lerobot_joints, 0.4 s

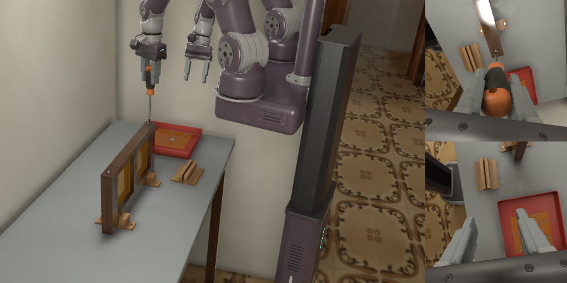R joints 27 39 20 99 30 41 25, 387 -272 313, -8 42 -91, 98 19 0, 57. L joints -30 32 25 83 0 41 -76, 441 -32 370, 0 0 -100, 96 -28 0, 33. Torso joints 939. Base. Camera -326 1354 928, 32 -84 -44, -92 -39 8
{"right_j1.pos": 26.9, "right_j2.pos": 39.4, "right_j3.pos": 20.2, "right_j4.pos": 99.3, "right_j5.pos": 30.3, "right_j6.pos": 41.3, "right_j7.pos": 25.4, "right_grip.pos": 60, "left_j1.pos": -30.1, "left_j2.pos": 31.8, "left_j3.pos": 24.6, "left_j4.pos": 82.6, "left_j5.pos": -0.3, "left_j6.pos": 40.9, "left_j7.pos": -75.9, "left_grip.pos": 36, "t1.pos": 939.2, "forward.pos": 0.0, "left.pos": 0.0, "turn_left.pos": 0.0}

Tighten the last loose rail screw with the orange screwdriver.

{"right_j1.pos": 26.9, "right_j2.pos": 39.3, "right_j3.pos": 20.1, "right_j4.pos": 99.3, "right_j5.pos": 30.3, "right_j6.pos": 41.3, "right_j7.pos": 25.5, "right_grip.pos": 60, "left_j1.pos": -30.1, "left_j2.pos": 31.9, "left_j3.pos": 24.9, "left_j4.pos": 82.5, "left_j5.pos": -0.3, "left_j6.pos": 40.5, "left_j7.pos": -131.7, "left_grip.pos": 0, "t1.pos": 939.1, "forward.pos": 0.1, "left.pos": -0.1, "turn_left.pos": 0.0}
